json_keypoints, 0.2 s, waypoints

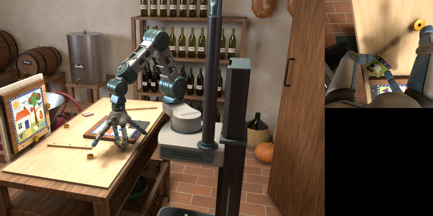R 344 152 880, 0 0 -100, 69 -72 0, 49, tips 0 -33 157, 124 0 138, 0 35 157, -125 0 137. Base. Camera -165 1301 1510, 24 -90 -35, -97 -26 0
{"arm": {"points": [343.8, 151.8, 999.6, 319.9, 176.9, 879.6, 368.1, 127.0, 879.6], "thumb": [0.0, -33.1, 157.3], "index": [123.5, 0.0, 137.8], "middle": [0.0, 35.3, 156.9], "ring": [-124.8, 0.0, 137.0]}, "base": [0.0, 0.0, 0.000]}

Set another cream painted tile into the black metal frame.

{"arm": {"points": [345.3, 120.7, 1017.5, 321.6, 134.2, 897.5, 369.1, 107.3, 897.5], "thumb": [0.0, -21.4, 153.6], "index": [126.2, 0.0, 135.1], "middle": [0.0, 16.7, 149.9], "ring": [-124.8, 0.0, 137.1]}}
